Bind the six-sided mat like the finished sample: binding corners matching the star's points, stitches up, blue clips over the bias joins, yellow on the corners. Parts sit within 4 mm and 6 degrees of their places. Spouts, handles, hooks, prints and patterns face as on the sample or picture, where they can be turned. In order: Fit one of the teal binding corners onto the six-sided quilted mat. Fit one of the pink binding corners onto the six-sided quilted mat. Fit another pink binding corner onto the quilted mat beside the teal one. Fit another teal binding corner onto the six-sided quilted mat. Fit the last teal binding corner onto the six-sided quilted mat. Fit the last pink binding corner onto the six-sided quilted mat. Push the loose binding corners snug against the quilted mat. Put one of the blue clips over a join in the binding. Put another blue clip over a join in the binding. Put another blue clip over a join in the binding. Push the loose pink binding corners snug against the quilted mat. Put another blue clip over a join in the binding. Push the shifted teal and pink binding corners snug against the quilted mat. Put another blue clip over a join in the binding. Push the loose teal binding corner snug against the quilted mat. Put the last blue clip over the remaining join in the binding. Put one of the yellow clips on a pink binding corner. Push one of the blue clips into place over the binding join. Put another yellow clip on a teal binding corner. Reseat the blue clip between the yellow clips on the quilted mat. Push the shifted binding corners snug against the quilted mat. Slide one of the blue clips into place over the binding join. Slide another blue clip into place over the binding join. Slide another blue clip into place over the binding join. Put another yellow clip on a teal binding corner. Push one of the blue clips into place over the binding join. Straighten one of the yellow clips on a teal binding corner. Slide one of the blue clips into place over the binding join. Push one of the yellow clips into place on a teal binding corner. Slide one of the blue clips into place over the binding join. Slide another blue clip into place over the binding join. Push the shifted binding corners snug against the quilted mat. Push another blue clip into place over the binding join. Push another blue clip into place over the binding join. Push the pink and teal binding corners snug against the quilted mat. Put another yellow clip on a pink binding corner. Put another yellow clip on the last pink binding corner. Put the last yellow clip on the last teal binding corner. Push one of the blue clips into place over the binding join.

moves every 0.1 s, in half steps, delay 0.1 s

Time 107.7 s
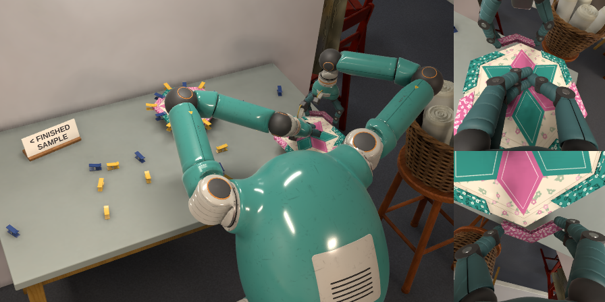C542 R595825666504600508412500548082t500450645i512547646m488549646e662763633 L585821638557557559578487438000t500506645i512497646m488498645e479768600

R488500491 L500516500
R485500490 L502512499
R488500495 L502496499
R495500498 L502482499
R500500500 L500480500
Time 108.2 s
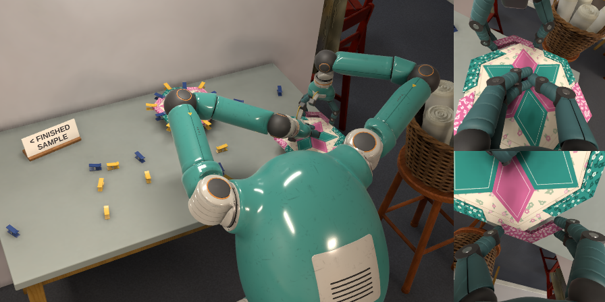C542 R592825664504600508412500548082t500450645i512547646m488549646e660763634 L585820638557557559578487438000t500506645i512497646m488498646e479767600

hold
hold
hold
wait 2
Rt500495500i500505500m500502500
Rt500492499i500507499m500503500
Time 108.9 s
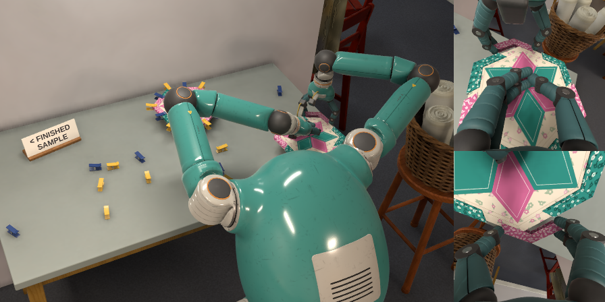C542 R592825664504600508412500548082t500450645i512548646m488549646e660763634 L585818638557557559578487438000t500506645i512497646m488498646e479766600

Rt500491499m500505500
Rt500492498i500507499
Rt500497500m500501500
Ri500502500m500499500
Rt500501501i500501500
Rt500500501i500501501
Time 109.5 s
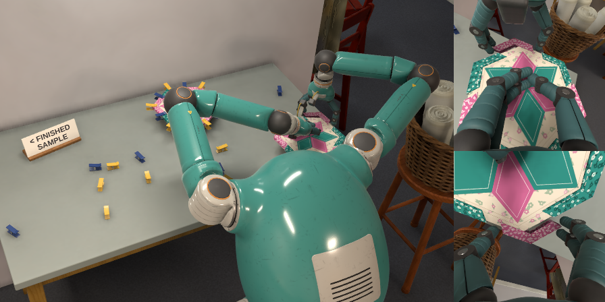C542 R592825664504600508412500548097t500441645i512557646m488553646e660763634 L585818638557557559578487438000t500506645i512497646m488498646e479766600

hold
hold
Rt500498500i500502500
hold
Rt500498500i500502500
Ri500502500
Rt500499500
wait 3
R500502516500484500500
R498504530499470498500
R499504532499478498500
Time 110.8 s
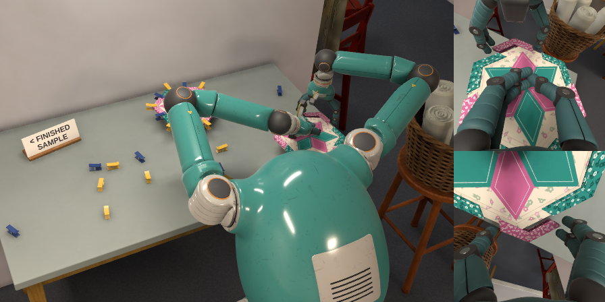C542 R592825668504600508408500538102t500438645i512560646m488553646e659763635 L585818638557557559578487438000t500506645i512497646m488498646e479766600

R502502524
R511500521
R524500519500500500500
R543500513 L502510499
R560500506 L504522498
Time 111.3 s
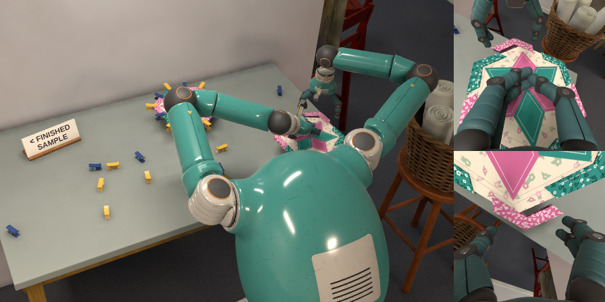C542 R597825673504600508406501535102t500438645i512560646m488553646e661764633 L585819638557557559578487438000t500506645i512497646m488498646e479767600

R562500496 L501524497
R553500489 L500516500e504508503
R534500484 L499514498
R521502480
R514502479 L500514500
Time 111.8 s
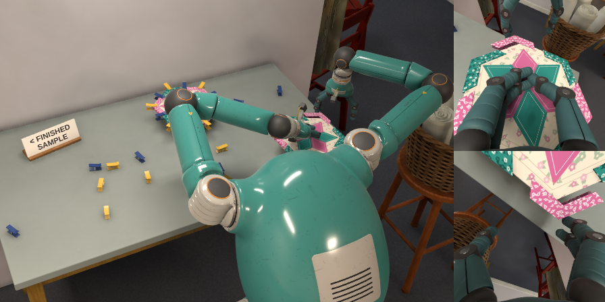C542 R608825670504600508406501535102t500438645i512560646m488553646e669765626 L585821638557556560578487438000t500506645i512497646m488499645e479769600

R508500482
R504500482
R502500483 Lm500498501
R499500485 Lt500498499
R497500486
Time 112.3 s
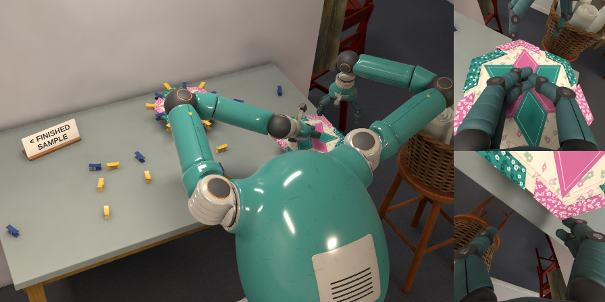C542 R610825665504600508406501535102t500438645i512560646m488553646e672766622 L585821638557557560578487438000t500506645i512497646m488500644e479769600

Lm500497502
L500510500t500499499
R500500509 L500494500
R500500513 L500480500
L501480502
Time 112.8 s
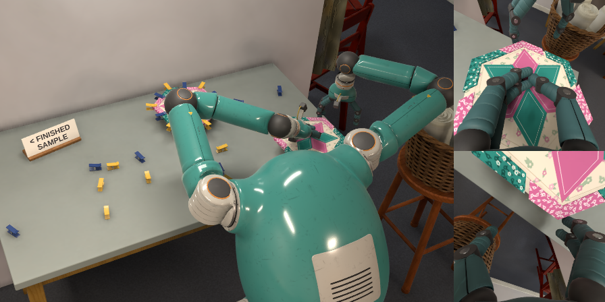C542 R609825665504600508406501535102t500438645i512560646m488553646e672766622 L585820638557557559578487438000t500507644i512497646m488498645e480768600

R499500503 L500490500
hold
hold
R505500493 L501510497
R510500485 L502522495
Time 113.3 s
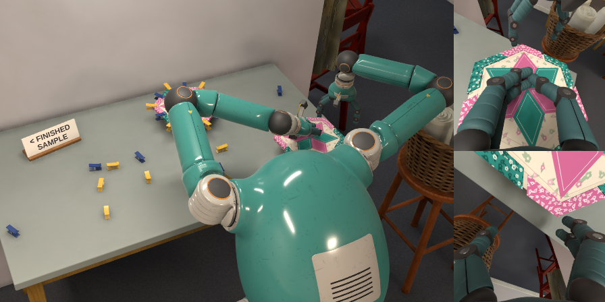C542 R610825665504600508406501535102t500438645i512560646m488553646e672766622 L585819638557557559578487438000t500507644i512497646m488498645e480767600

R509500484 L500524496t500498500
R507502487 L499516498
R503502494 L499514498
L502510499
R501500506 L502496499e504486498
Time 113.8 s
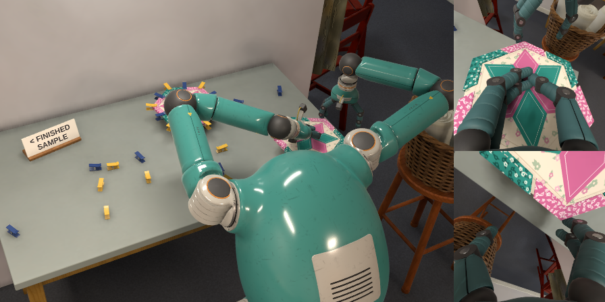C542 R611825662504600508406501535102t500438645i512560646m488553646e674766620 L585821637557557560578487438000t500506645i512497646m488499644e479770600

R500500513 L500480500e503470494
L501480502t500499499e502476495
L500488500e501490497
hold
R501500502
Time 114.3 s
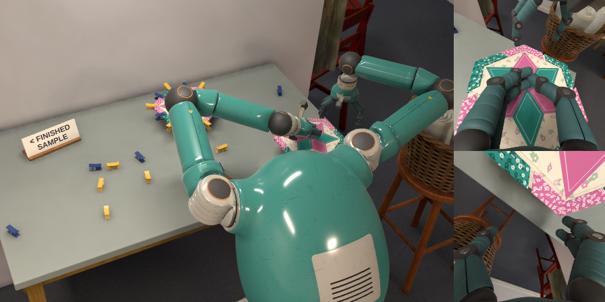C542 R611825664504600508406501535102t500438645i512560646m488553646e673766620 L585818637556557559578487438000t500506645i512497646m488497646e480765600

Rt500507500i500495500m500495500 Li500501499
R503496505t500508500i500494500 L496496502500502504500t500502500i500497499m500496500
R504488507499502503500m500495500 L488492502497504511500t500508501i500490500m500490501
R496478500496506509500t500504500i500494500m500495500 L472492504493508520500t500512501i500486501m500485501
R486472487490514515500i500494500m500495500 L457494505488514532500t500511501i500487501
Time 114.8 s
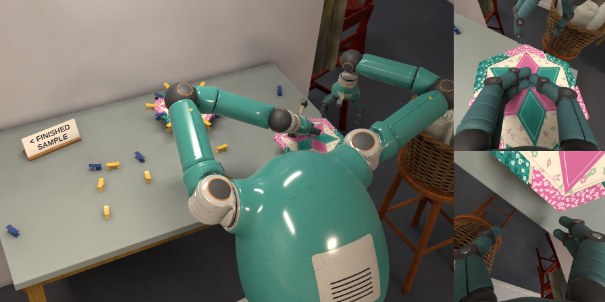C542 R611823665501600507407499537089t500445645i512554646m488547646e673766620 L582817637553563556577492436005t500512645i512490646m488490646e479759597

R475474475483522523500t500502500i500494500m500495500 L445494503485520540500
R466480466476528531500t500504500i500494500m500495500 L438494499482524546500
R460486460469534535500t500505500i500494500m500495500 L435498497478526548500
R458488457464536535500t500505500i500494500m500495500e514512483 L433502498476530547500
R456490456462536534500t500505500i500494500m500495500 L430508497470534546500
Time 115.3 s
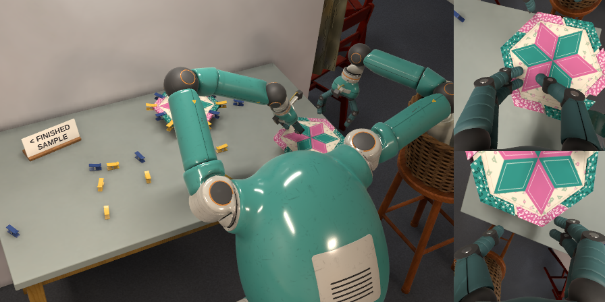C542 R603818656477597489420488559077t500449645i512547646m488541646e675767617 L567817638535586537563508423020t500519646i512482647m488482647e480744590

R454492457459534534500t500504500i500495500m500495500 L432510496469536544500
R458494457456532533500t500504500i500495500m500495500 L437514498469534539500
R457492455454532532500t500504500i500495500m500495500 L441516500472532536500
R458494457453528527500t500505500i500495500m500495500 L454522500476526527500
R460498460454524525500t500505500i500495500m500495500 L468524499483518518500
